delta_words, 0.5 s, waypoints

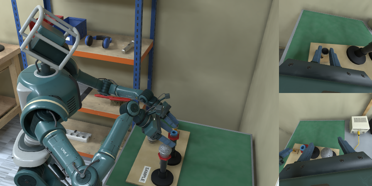R 148 757 919, 79 62 3, 3 0 -100, 80. L 217 931 1234, 74 56 -37, -44 0 -90, 25. Base. Camera 1016, 2 52 85, 100 -3 0

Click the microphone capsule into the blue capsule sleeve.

R near 1 L left 22 up 136 near 140 tipaway 5 cw 1 tipleft 9 close 11 B500500500
